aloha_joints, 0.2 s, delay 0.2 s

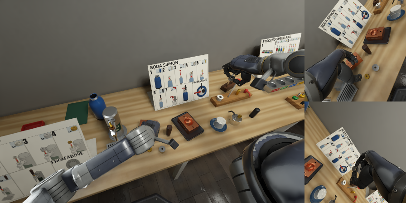R joints 106 85 -71 109 89 -58 -17, 421 -458 376, 27 -20 -94, 94 27 21, 9, tips 17 29 106, 18 62 108, 6 45 64, -10 42 58, -22 41 52. L joints 3 37 -74 100 10 -82 47, 377 -118 144, 0 -1 -100, -85 52 -1, 41, tips 15 -19 125, 23 -74 126, 6 -74 125, -10 -40 66, -22 -39 59. Torso joints 667. Base. Head -17 49. Camera 107 -26 726, 63 -20 -75, -30 -95 0
[0.045, 0.644, -1.296, 1.752, 0.169, -1.434, 0.823, 0.42, 0.015, -0.019, 0.125, 0.023, -0.074, 0.126, 0.006, -0.074, 0.125, -0.010, -0.040, 0.066, -0.022, -0.039, 0.059, 1.857, 1.478, -1.246, 1.911, 1.553, -1.012, -0.302, 0.09, 0.017, 0.029, 0.106, 0.018, 0.062, 0.108, 0.006, 0.045, 0.064, -0.010, 0.042, 0.058, -0.022, 0.041, 0.052, 0.667, 0.000, 0.000, 0.000, -0.302, 0.849]

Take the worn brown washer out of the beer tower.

[0.291, 0.806, -1.195, 1.912, 0.610, -1.479, 0.391, 0.36, 0.014, -0.021, 0.124, 0.023, -0.071, 0.125, 0.006, -0.073, 0.126, -0.010, -0.040, 0.066, -0.022, -0.039, 0.058, 1.858, 1.479, -1.244, 1.910, 1.555, -1.013, -0.303, 0.06, 0.018, 0.031, 0.105, 0.019, 0.057, 0.106, 0.006, 0.045, 0.064, -0.010, 0.042, 0.058, -0.021, 0.041, 0.052, 0.667, 0.000, 0.000, 0.000, -0.299, 0.848]
